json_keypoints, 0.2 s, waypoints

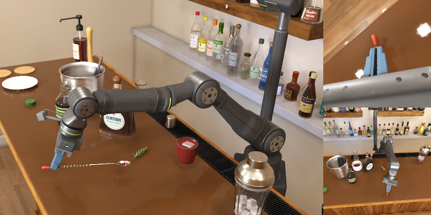R 540 -631 51, 15 -38 -92, -93 -36 0, 4. Camera 1434 -117 747, -88 -19 -44, -23 97 4
{"arm": {"points": [522.3, -585.9, 161.3, 550.8, -626.6, 51.5, 528.8, -635.2, 51.5]}}

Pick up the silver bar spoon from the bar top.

{"arm": {"points": [522.4, -585.9, 197.6, 549.2, -627.4, 87.8, 530.6, -634.7, 87.8]}}
